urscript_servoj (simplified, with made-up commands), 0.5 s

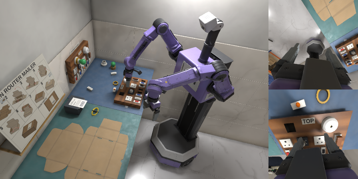R joints 149 7 -9 116 8 -39 38, 445 -321 96, -1 1 -100, -61 -79 0, 74. L joints 148 2 19 80 12 -83 44, 555 140 273, 0 0 -100, 0 -100 0, 94. Torso joints 723. Base. Camera 1050 704 1162, -39 -60 -69, -87 48 7
right: servoj([2.6033, 0.1234, -0.1616, 2.0173, 0.1431, -0.6769, 0.6564])
right: rq_move(53)
left: servoj([2.5861, 0.0270, 0.3323, 1.4039, 0.2075, -1.4455, 0.7599])
left: rq_move(0)
set_torso([0.723])
set_base([0.000, 0.000, 0.0000])

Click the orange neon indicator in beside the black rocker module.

right: servoj([2.3111, 0.2118, -0.1267, 1.5047, 0.1718, -0.9164, 0.6233])
left: servoj([2.5879, 0.0276, 0.3323, 1.4059, 0.2077, -1.4457, 0.7601])
set_base([0.000, 0.000, -0.0002])
